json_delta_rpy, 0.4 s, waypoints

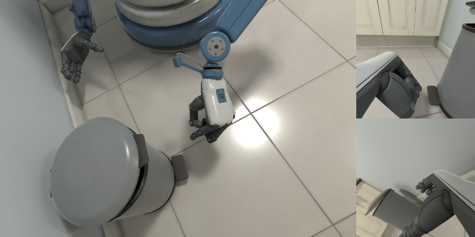R 540 -188 210, 47 87 10, 88 -48 1, 136, tips 21 -15 175, 30 148 177, 6 149 178, -18 150 173, -40 147 146. L 715 331 176, 52 -38 -77, -65 -76 -6, 0, tips 30 -62 114, 25 -65 176, 9 -62 106, -14 -57 94, -32 -55 85. Camera 870 454 813, -29 -28 -92, -31 93 -19

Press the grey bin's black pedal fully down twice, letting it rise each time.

{"right": {"position": {"x": 0.1, "y": 0.0, "z": -0.3}, "thumb": {"thumb_x": -0.1, "thumb_y": 0.0, "thumb_z": 0.0}}, "left": {"position": {"x": -16.6, "y": 8.8, "z": 10.4}, "rotation": {"roll": -0.4, "pitch": -0.2, "yaw": -0.4}, "thumb": {"thumb_x": 0.0, "thumb_y": -0.4, "thumb_z": -0.1}, "index": {"index_x": -0.4, "index_y": -2.3, "index_z": 0.6}, "middle": {"middle_x": 0.0, "middle_y": 0.0, "middle_z": -0.1}, "ring": {"ring_x": -0.1, "ring_y": 0.7, "ring_z": 0.6}, "little": {"little_x": 0.0, "little_y": 0.0, "little_z": -0.1}}}
